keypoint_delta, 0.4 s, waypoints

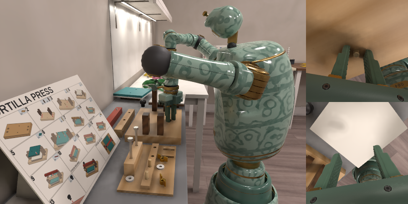R 95 216 1251, -1 100 0, 68 0 73, 56. L 78 355 924, 1 100 -1, 74 0 68, 26. Base. Camera 397, 0 29 96, 100 1 0

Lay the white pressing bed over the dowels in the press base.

R500500500 L500470500 B500500500
